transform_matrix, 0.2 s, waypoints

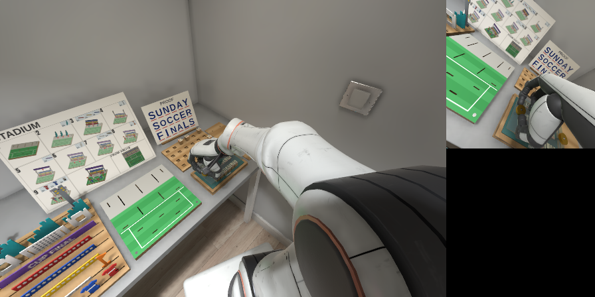R 474 8 41, 0 0 -100, 92 40 0, 7, tips 16 46 155, 32 85 157, 9 63 98, -14 59 88, -31 58 80. Camera 16 125 637, 66 -27 -70, -38 -92 0
matrix: -0.398 0.918 -0.004 0.474 0.918 0.398 -0.003 0.008 -0.001 -0.004 -1.000 0.041; gripper: 0.007; thumb: 0.016 0.046 0.155; index: 0.032 0.085 0.157; middle: 0.009 0.063 0.098; ring: -0.014 0.059 0.088; little: -0.031 0.058 0.080

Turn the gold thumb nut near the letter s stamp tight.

matrix: -0.397 0.918 -0.005 0.474 0.918 0.397 -0.002 0.008 0.000 -0.005 -1.000 0.041; gripper: 0.000; thumb: 0.026 0.052 0.152; index: 0.026 0.080 0.154; ring: -0.014 0.059 0.087; little: -0.030 0.058 0.080
